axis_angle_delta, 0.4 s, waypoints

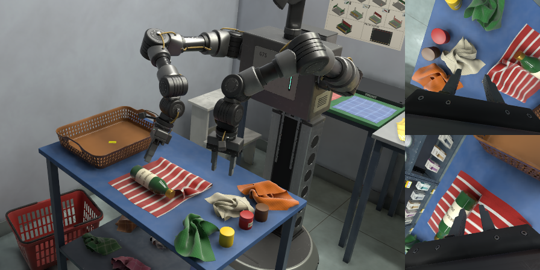R 629 -174 78, 49 -6 -87, -58 -76 -28, 30. L 570 131 150, 0 0 -100, 31 -95 0, 50. Base. Camera 1591 918 947, -67 -58 -47, -68 73 7

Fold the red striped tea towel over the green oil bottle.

right position: 0.8 -2.1 0.1; rotation: 0.40 0.48 -0.78 28.6
left position: 3.6 -6.9 -3.7; rotation: -0.02 -0.03 1.00 4.1
base: 0.0 0.0 0.0
